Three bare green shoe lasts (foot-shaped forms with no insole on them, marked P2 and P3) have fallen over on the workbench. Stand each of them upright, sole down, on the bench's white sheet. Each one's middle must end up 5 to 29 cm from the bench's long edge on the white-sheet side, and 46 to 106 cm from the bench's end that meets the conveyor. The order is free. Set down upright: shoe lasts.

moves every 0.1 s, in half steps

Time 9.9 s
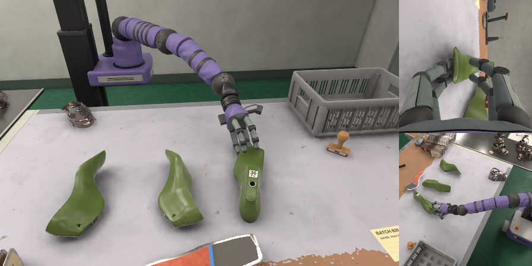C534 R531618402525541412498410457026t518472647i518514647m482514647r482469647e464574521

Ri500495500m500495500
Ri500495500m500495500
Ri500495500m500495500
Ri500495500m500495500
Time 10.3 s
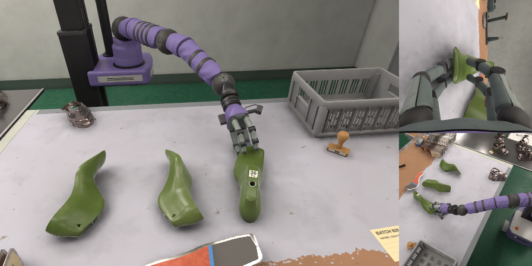C534 R531618402525541412498410457021t518472647i518509647m482509647r482469647e464574521

Rt500506499i500493497m500493497r500508498
Rt500516495i500481489m500481489r500523493
Rt500526490i500471479m500471479r500536485
Rt500524489i500472479m500472479r500536484
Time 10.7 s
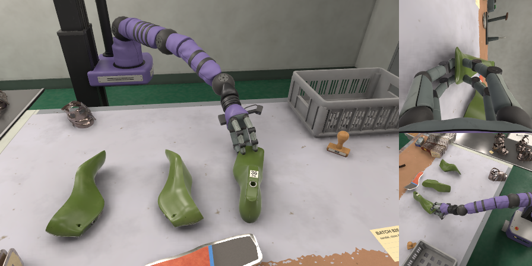C534 R531618402525541412498410457007t518477646i518500643m482501643r482475645e464574521

R502498502i500474482r500534485
R503496516t500523490m500473480
R504492532
R506486544m500472480
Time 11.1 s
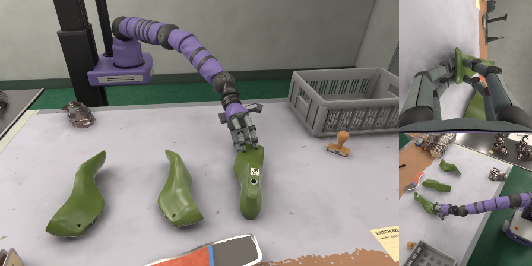C534 R531618404525540412498409458006t518478645i518500643m482501643r482476645e467568524

R501490548e541444554
R501488552e546454569
R501486552e541462564
R500488532e522478537
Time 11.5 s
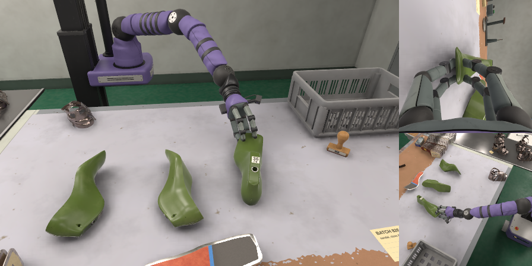C534 R532615416525540412498409458006t518478645i518500643m482501644r482477645e476558537

R497496512
R498498500500502500500
R498498500
R500500504
